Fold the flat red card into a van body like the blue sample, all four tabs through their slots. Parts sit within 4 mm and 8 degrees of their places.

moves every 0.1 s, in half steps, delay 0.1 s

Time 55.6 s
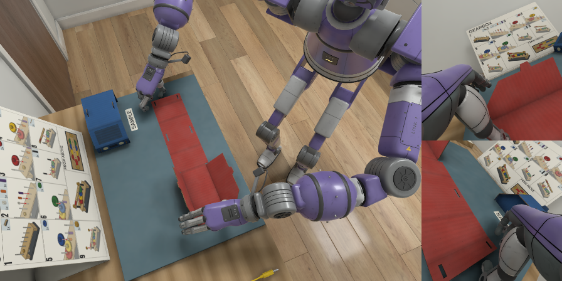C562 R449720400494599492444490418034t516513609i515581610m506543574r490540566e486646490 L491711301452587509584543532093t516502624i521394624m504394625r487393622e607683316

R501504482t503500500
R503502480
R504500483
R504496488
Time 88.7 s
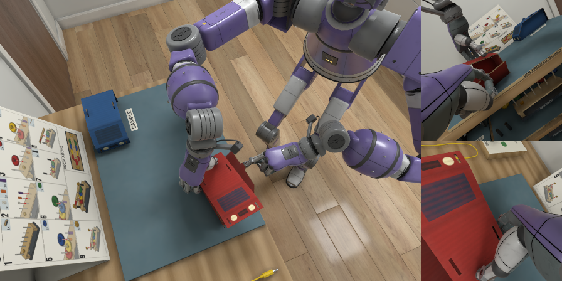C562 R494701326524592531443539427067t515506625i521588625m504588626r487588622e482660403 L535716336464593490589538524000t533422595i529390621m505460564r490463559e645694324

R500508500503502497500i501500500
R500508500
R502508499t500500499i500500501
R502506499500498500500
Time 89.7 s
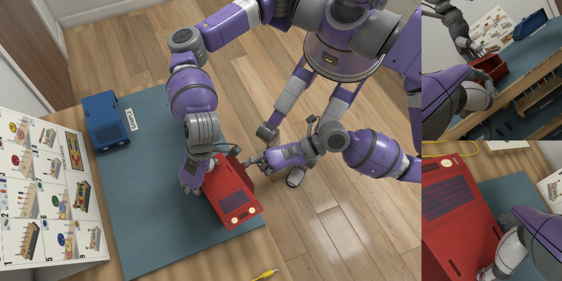C562 R494702326525591532444541428069t514504624i521588626m504588626r487588622e483660402 L535715336464593490589538524000t533422595i529390621m505460564r490463559e644694324

Rt502503501 L480496489500496500500
L474496485500496500500
Ri500499499 L474498485
R502506499500500500500 L478500487
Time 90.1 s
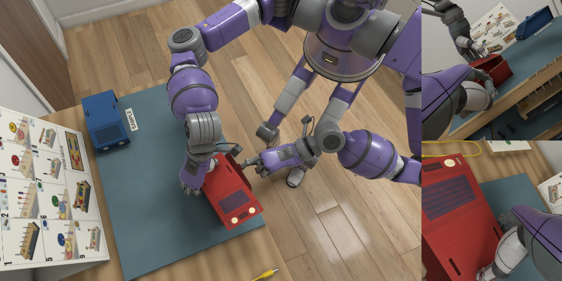C562 R494702326524592532446540426069t515504624i521589626m504588626r487588622e482660402 L530715334464593489589538527000t533422595i529391622m505460564r490463559e640696323

R502506499502496499500t502504500 L484500492
R504508498505492496500 L489500494i499498499
R504508498507492495500i501499500
R504510498507494495500 Li499497499
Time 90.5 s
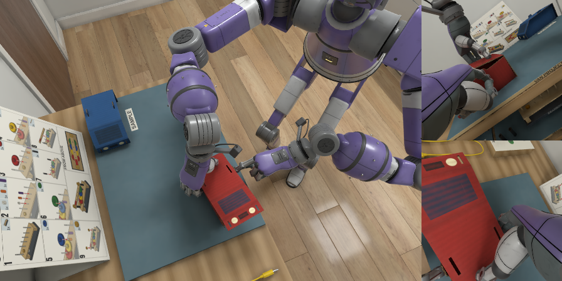C562 R494703326525590536449543426069t515504624i520589625m504588626r487588622e483660400 L527715332464593489589538527000t533422595i529392622m505460564r490463559e637696323

R506510500509494494500i501498501
R506510500509494494500t501505501i501498501 Li500496499
R504510498507494495500 Li500496499
R504506498507494497500i501497501 Li500496499
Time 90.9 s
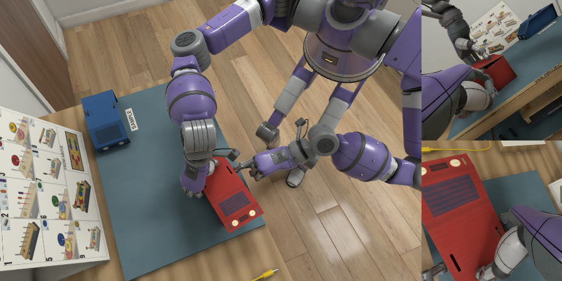C562 R495703326526587542454549426068t516506625i521590625m504588626r487588622e485660398 L527715332464593489589538527000t533422595i529391622m505460564r490463559e637696323

R504506500506492498500
R506506500502492499500t500503500 Li500496498
R503508501498502501500i502496501 Li500495498
R501508502498514501500t499503500
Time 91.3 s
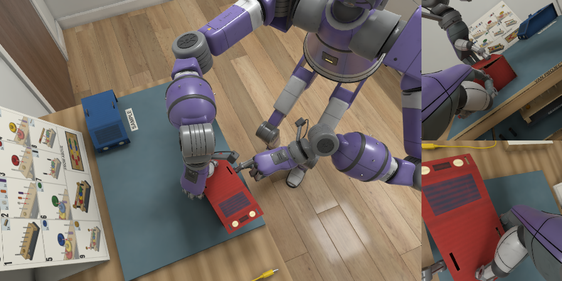C562 R495704325525586544457551426068t517506625i520590625m504588626r487588622e486659397 L527715332464593489589538527000t533422595i529391622m505460564r490463559e637696323

Rt499503499i502496500 Li500496498
R502506504500504500500i501496500 Li500496498
hold
R501506502t500504500i500496500
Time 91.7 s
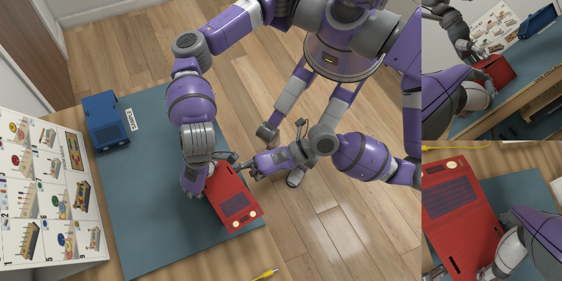C562 R495704325528587541451550428069t515505624i522589626m504588626r487588622e485660398 L527715332464593489589538527000t533422595i529390621m505460564r490463559e637696323

hold
Rt500505501i499496500
L497500499500498500500
hold
L497498497
R501506502500502500500t501505500 L494498496i499495498
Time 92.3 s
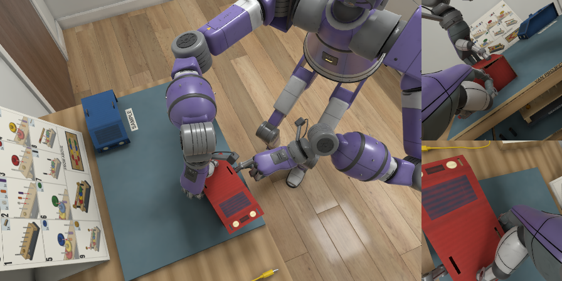C562 R495704325528587542452550428069t514505624i521588625m504588626r487588622e485660397 L527715332464593489589538527000t533422595i529391621m505460564r490463559e637696323

hold
R501506502500500500500t502506500 L494500496
L493500494i499493497
R501508502500504500500t502506501 L497500497
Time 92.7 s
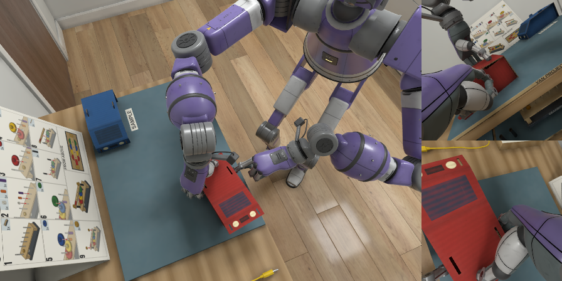C562 R495704325528587541451550428069t514505624i521589625m504588626r487588622e485660397 L527714332464593489589538527000t533422595i529392622m505460564r490463559e636696323

R499510503500512500500 L502502499
R498508505493518505500
R497506508487520512500t503507501 L504502500
R497506508486520514500t504507501 Li500494498
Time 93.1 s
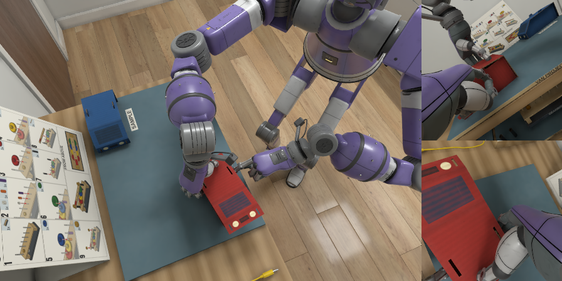C562 R494704326530588536444547432068t513504624i521586625m504588626r487588622e484660400 L527715332464593489589538527000t533422595i528391621m505460564r490463559e637696323

R497508508488520513500t504507501i500502500
R497512508489520511500t505507501i500503500 L502500499i500496499
R497514510491520510500t506508501 L503500501
R497514510492524512500 L503502501i500497499
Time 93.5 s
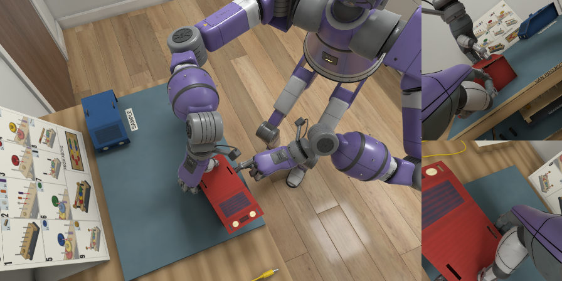C562 R493703326528593525432537437069t513503624i521587626m504588626r487588622e481660404 L528715332464593489589538527000t533422595i528387620m505460564r490463559e637696323

R497514510490526513500 L503502501
R496516510491528515500t507510500 L503502503i501498499
R497518510493528514500 L503502503i501503501
R500520506496518510500t508512500 Li500505502
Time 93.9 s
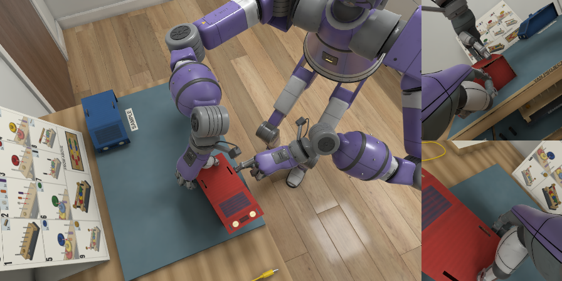C562 R492702328525595516420530449071t512502624i521588626m504588626r487588622e480660406 L528715333464593489588538527000t533422595i529385619m505460564r490463559e638696323

hold
R503520501498502505500t510513501
Rt510514501 Li500501500
Rt511514501
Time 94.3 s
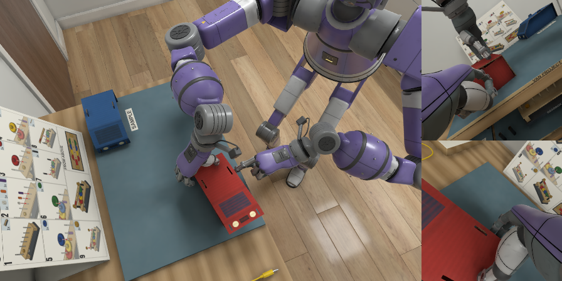C562 R491702328525596514417528452071t512502624i521588626m504588626r487588622e480661406 L529715333464593489588538527000t533422595i529390621m505460564r490463559e638696323

Rt511515501
L498502496
Rt511516501
hold
Rt512517501
Rt512517500
Rt512518500
R505522496502496504500t512518500 L498500496
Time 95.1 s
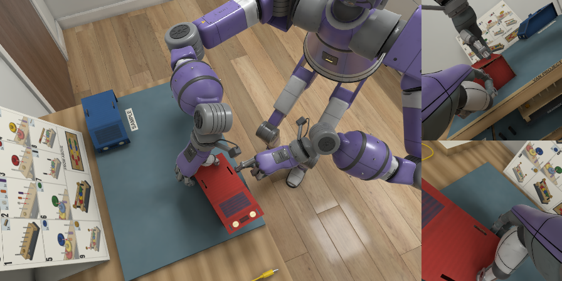C562 R491702329525596514417529452070t513503624i521588626m504588626r487588622e480661406 L529715333464593489588538527000t533422595i529390621m505460564r490463559e638696323

R506522493506486498500t513518500 L496500495
R507520491510478492500t513518500 L495500493
R509518490511474491500 L493500494
R508514488511472489500t511517499 L494500496
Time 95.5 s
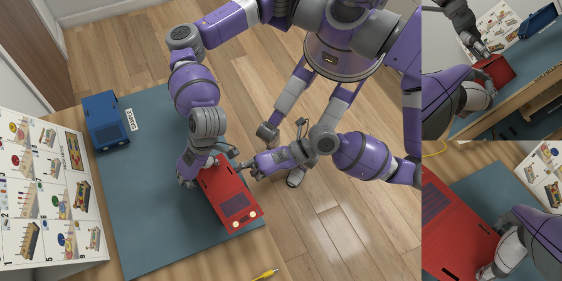C562 R493702328529592525428538443067t516506625i521588626m504588626r487588622e481660404 L528715332464593489589538528000t533422595i529390621m505460564r490463559e638696323

R508512488511474489500 L494500496
R508510488511474489500t509515499 L496500495
R509508490511474489500t505512499 L496500495
R507506491509478490500t503510500
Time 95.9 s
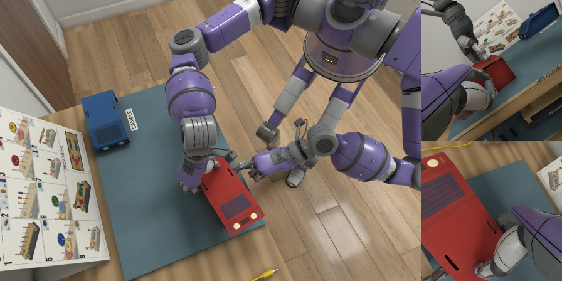C562 R494703327532586539444550434062t522511625i521589625m504588626r487588622e484659399 L527715332464593489589538527000t533422595i529391621m505460564r490463559e637696323

Rt501508500 L502502499
Rt499506500 L505502502
Rt498504500 L508502503i500499500
R504506498498498501500t497503500i501497500 L505502502
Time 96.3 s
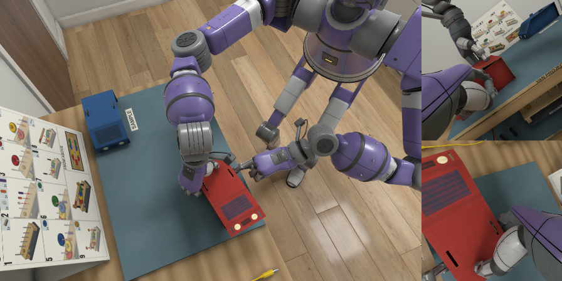C562 R494703326532585542449553432062t522512625i520590625m504588626r487588622e485659397 L528715332464593489588538528000t533422595i529390621m505460564r490463559e637696323

R505510496497492503500t496502500
R505510496495490504500t495501500 L497500499
Rt495501500i502497501 L495500498
Rt495501500 L495498498
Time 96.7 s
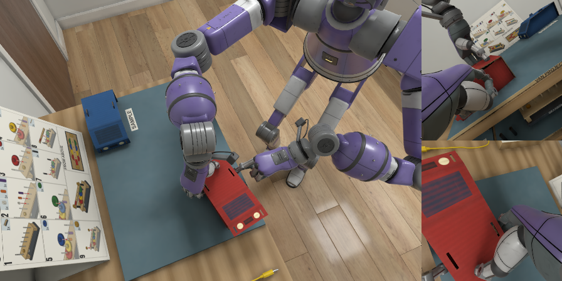C562 R495704325529586541451550429065t518509625i521589625m504588626r487588622e485659397 L528715332464593489588538528000t533422595i529391622m505460564r490463559e637696323

Rt495501500 L495498498e497492493
R501508502t495501500i501498500 L494500496e495492493
L494500496e496496495
L494502496i500496498e495500498
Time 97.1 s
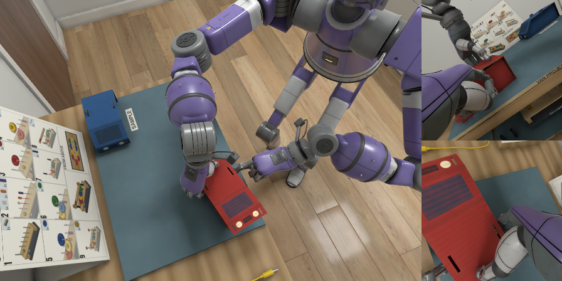C562 R495704325528587541451550429067t514506625i521588626m504588626r487588622e485659398 L527714331464593489588538527000t533422595i529393623m505460564r490463559e637695322

Rt498502500 L494502496e495502498
R501508502500502500500 Li500495498e496502500
R499510503500508500500 L502502499
R497510503497512503500t499501500 L504502500
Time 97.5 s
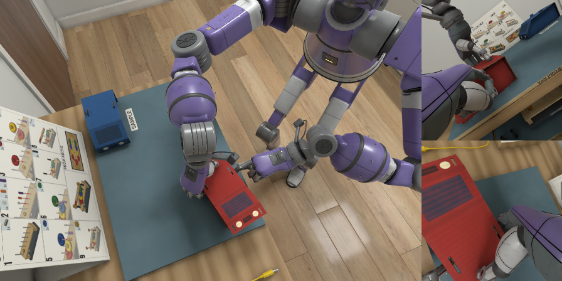C562 R495704325530587540449550430067t514506624i522588625m504588626r487588622e485660398 L526715331464593489588538527000t533422595i529392622m505460564r490463559e636695322

R496506506490518508500 L505502502i500494498
R495504509486520512500i500499500
R496504510486520512500t500502500i499500500 L503500503
R496506510489520511500i499501500
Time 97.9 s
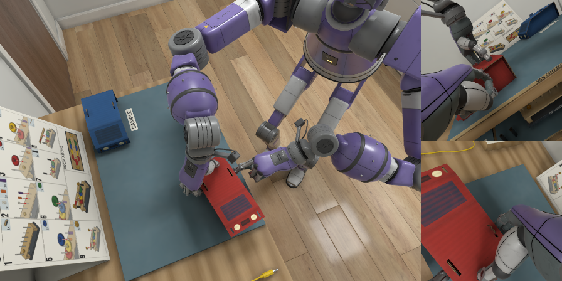C562 R494704326528591530437541434067t514505624i522587626m504588626r487588622e482660402 L527715332464593489589538527000t533422595i529388621m505460564r490463559e637695322

R495508509491520510500 L503502501
R495508509491520510500t500502500i500501500 Li500502501
R496508510492524512500t501503500 L503502503i500503501
R494508513492526512500 L503502503
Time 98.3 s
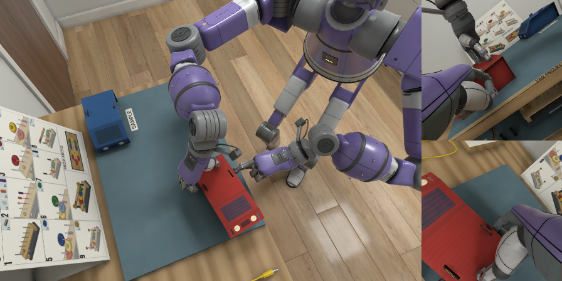C562 R493703327526594520425533443069t514504624i521588626m504588626r487588622e481660405 L528715332464593489588538528000t533422595i529389621m505460564r490463559e638695322

R494510513492528512500 L505502502
R496512510494522511500t502504501 L503502501
Rt502505501
L500502500
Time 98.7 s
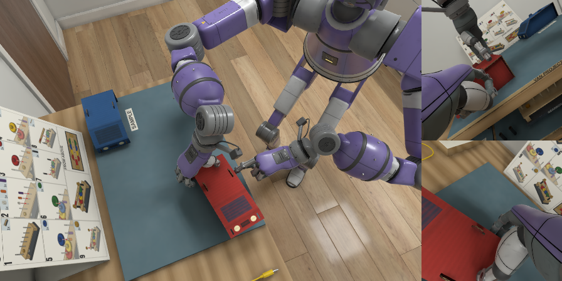C562 R492703328524596513416527453071t513502624i521588626m504588626r487588622e480661406 L529715332464593489588538528000t533422595i529390621m505460564r490463559e638695323

Rt503507501
hold
Rt504508501
L501500497
R501518502t504508501 L509494494501498497500
R501520502t504509501 L520484490502496495500
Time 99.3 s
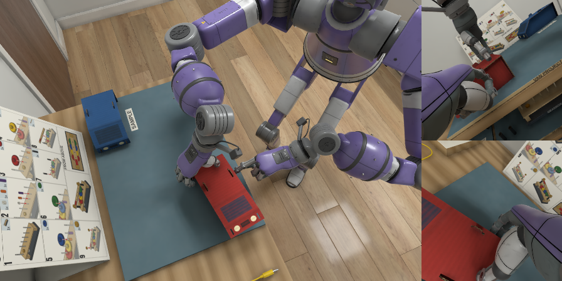C562 R492703328524596513416527453070t514503624i521588626m504588626r487588622e480661406 L529715332464593489589537528000t533422595i529390621m505460564r490463559e639695322

L533472476504492494500
Rt505510501 L542462459508488493500
Rt505511501 L546456438511484491500
Rt505512501 L543456426515484490500
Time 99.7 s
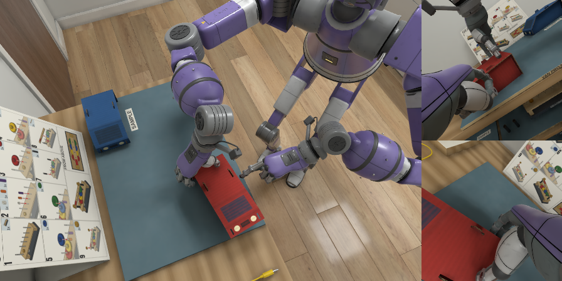C562 R492703328524596513416528453071t514502624i521588626m504588626r487588622e480661406 L537709326469595490588532535000t533422595i529390621m505460564r490463559e645688319

L530462414515486490500
Rt505512501 L514472412515490490500
Rt505513501 L497488417514492492500
L487500425511494495500
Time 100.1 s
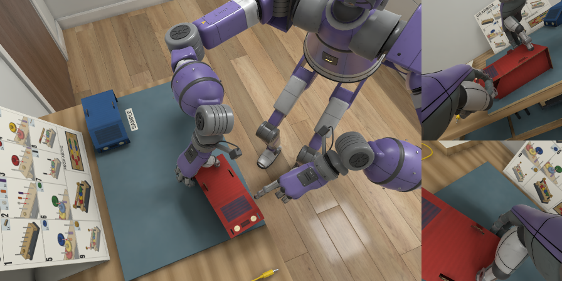C562 R492703328525596513416528453070t514503624i521588626m504588626r487588622e480661406 L542702310477597498586521546000t533422595i529390621m505460564r490463559e647680315

Rt506514501 L488512449507496497500
L492520475
L494526491e498502501
Rt506515500 L496530500
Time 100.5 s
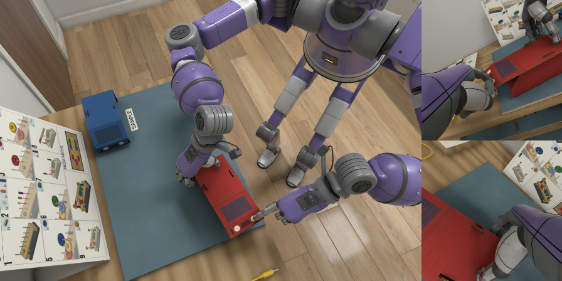C562 R492703328525596513416528453070t514503625i521588626m504588626r487588622e480661406 L540704301479598503586517549000t533422595i529390621m505460564r490463559e644680315

L496536502
Rt506515500 L495540504
Rt506515500 L495540509
Rt506516500 L492536512
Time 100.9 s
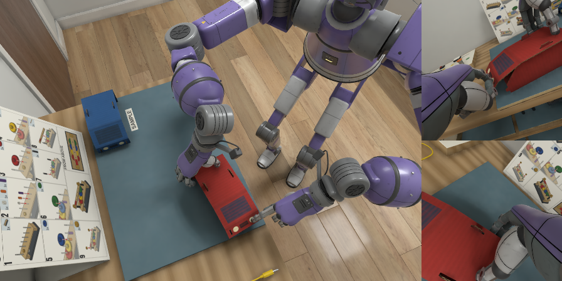C562 R492702328525596513417528453069t515504624i521588626m504588626r487588622e480661406 L540711302479598502585518549000t533422595i529390621m505460564r490463559e645683316

L490534513
L490528513i500501501
L493520509
Rt505517500 L494514507i500502501
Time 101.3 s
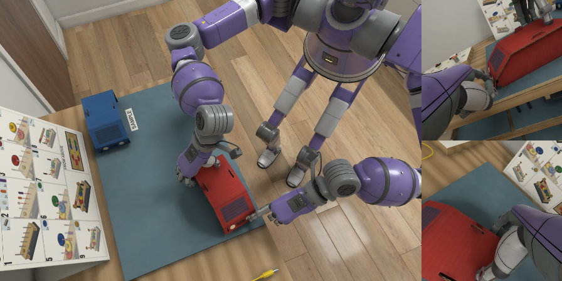C562 R492702328525596513417528453069t515504624i521588626m504588626r487588622e480661406 L538718305479598502585518549000t533422595i529389621m505460564r490463559e644686318

L496510506i500501500
L494510507
L494508507
L492506507i501502500
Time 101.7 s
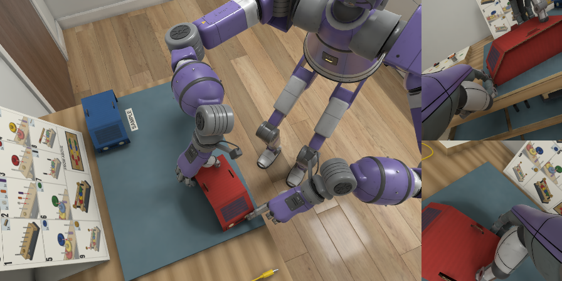C562 R492702328525596513417528453069t515504624i521588626m504588626r487588622e480661406 L537719306478598502585518549000t533422595i528390621m505460564r490463559e643687318

Rt505518500 L493504509
Rt505518499 L492504512i503502501
L490504513i503503501
L491502515
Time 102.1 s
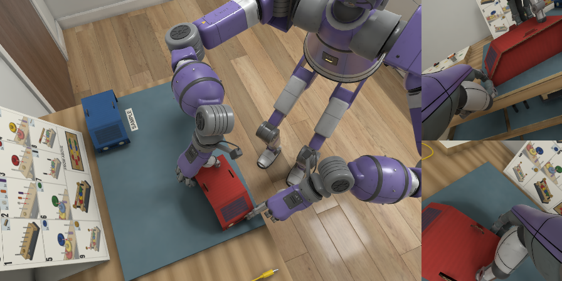C562 R492702328525596513417528453069t515504624i521588626m504588626r487588622e480661406 L537719307478598502585518550000t533422595i525389621m505460564r490463559e642688319

L491504515i505502501
L489504515
Rt505518500 Li508503501
Li509503501
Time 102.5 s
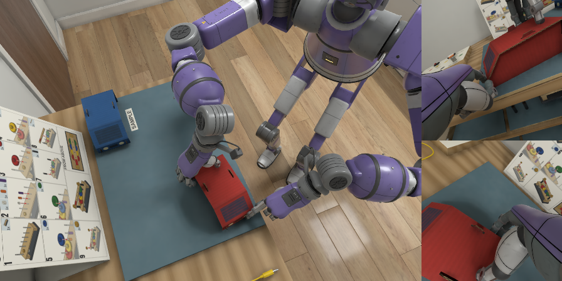C562 R492702328525596514417528453068t515505624i521588626m504588626r487588622e480661406 L536719308478598501584518551000t533422595i522390621m505460564r490463559e641689319

Li510503501
Li511503501
Rt506518500 Li512503501
R498518501 L496502506i512503501
